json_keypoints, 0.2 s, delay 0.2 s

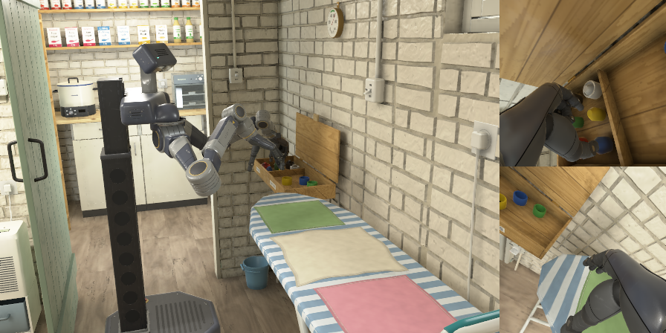R 423 -265 177, 0 0 -100, 100 0 0, 96, tips 15 -12 123, 21 106 124, 4 106 125, -13 107 122, -28 104 102. L 608 187 85, -11 27 -96, -95 -30 3, 37, tips 15 -11 125, 15 -83 125, 6 -44 74, -10 -40 66, -21 -39 60. Base. Camera -20 -1925 651, 22 94 -26, 97 -23 -3
{"right": {"points": [423.6, -265.1, 297.2, 365.3, -265.0, 177.3, 481.3, -265.1, 177.1], "thumb": [14.9, -12.0, 123.1], "index": [21.1, 105.6, 124.2], "middle": [3.9, 106.3, 125.3], "ring": [-12.5, 106.7, 121.6], "little": [-28.1, 104.4, 102.2]}, "left": {"points": [622.0, 154.4, 199.8, 581.0, 178.7, 86.0, 635.6, 195.7, 84.3], "thumb": [14.8, -10.9, 124.5], "index": [14.7, -82.5, 125.5], "middle": [6.5, -43.8, 74.4], "ring": [-10.0, -40.3, 65.9], "little": [-21.1, -39.5, 59.8]}, "base": [0.0, 0.0, 0.000]}

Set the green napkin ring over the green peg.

{"left": {"points": [631.3, 100.0, 201.6, 597.4, 130.1, 86.8, 655.2, 132.2, 84.8], "thumb": [14.9, -10.3, 124.5], "index": [14.7, -82.7, 125.5], "middle": [6.5, -43.9, 73.7], "ring": [-10.0, -40.2, 65.1], "little": [-21.7, -39.5, 59.1]}, "base": [0.0, 0.1, 0.000]}
